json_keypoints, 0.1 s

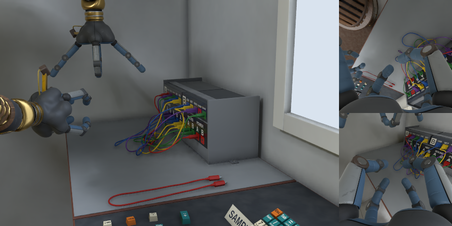R 479 16 981, 56 81 -18, 51 -51 -69, 55, tips 0 -37 179, 37 0 179, 0 37 179, -37 0 179. L 558 171 1057, 0 -1 -100, 10 100 -1, 21, tips 0 21 163, 146 0 157, 0 -20 163, -146 0 157. Base. Camera 487 -1039 1209, 24 94 -23, 97 -26 -3
{"right": {"points": [412.4, -81.4, 1002.2, 459.9, 34.9, 1006.4, 498.4, -3.0, 954.7], "thumb": [0.0, -37.2, 179.2], "index": [36.9, -0.1, 178.8], "middle": [0.0, 37.2, 178.9], "ring": [-36.9, 0.3, 178.9]}, "left": {"points": [557.6, 172.0, 1177.5, 560.1, 191.7, 1057.4, 556.1, 150.7, 1057.6], "thumb": [0.0, 20.6, 162.7], "index": [145.9, 0.2, 157.4], "middle": [-0.2, -20.2, 162.5], "ring": [-146.0, 0.0, 157.5]}, "base": [0.0, 0.0, 0.000]}

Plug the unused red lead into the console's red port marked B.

{"right": {"points": [414.0, -84.0, 1001.1, 461.6, 32.2, 1005.4, 499.8, -5.3, 953.9], "thumb": [0.0, -37.5, 178.9], "index": [37.0, -0.1, 178.7], "middle": [0.0, 37.2, 178.6], "ring": [-37.4, 0.3, 178.6]}, "left": {"points": [559.6, 168.8, 1176.9, 561.8, 189.1, 1056.9, 557.7, 147.8, 1057.0], "thumb": [0.0, 20.4, 162.7], "index": [146.0, -0.3, 157.4], "middle": [-0.2, -20.6, 163.0], "ring": [-145.8, 0.0, 157.2]}, "base": [13.0, -8.3, -0.086]}
